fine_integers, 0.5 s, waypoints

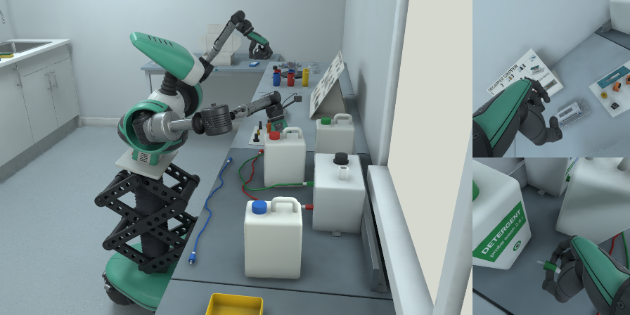R 605 -41 898, 35 33 -88, 11 -94 -32, 4, tips 18 33 107, 19 58 108, 6 45 62, -10 43 56, -22 42 51. L 419 439 1149, 1 0 -100, -100 -1 -1, 18, tips 17 -24 106, 17 -70 108, 6 -43 74, -10 -40 66, -21 -39 59. Base. Camera 667 -1652 1600, -16 90 -41, 99 17 -2
60526,-4114,89833,-27537,-721,-5268,379,1808,3278,10685,1942,5812,10755,647,4502,6215,-976,4259,5636,-2191,4157,5087,41865,43869,114894,-22241,22096,-9,1810,1706,-2378,10623,1684,-7025,10764,637,-4350,7428,-1014,-3985,6605,-2122,-3949,5904,0,0,0

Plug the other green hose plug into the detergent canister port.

61883,-4253,89308,-27493,855,-5477,0,1946,4479,9896,2068,4684,10205,647,4504,6206,-988,4199,5661,-2160,4160,5081,41859,43874,114880,-22242,22100,-11,1842,1702,-2383,10623,1681,-7012,10758,638,-4382,7469,-1025,-4045,6634,-2086,-3955,5912,17,-9,-6
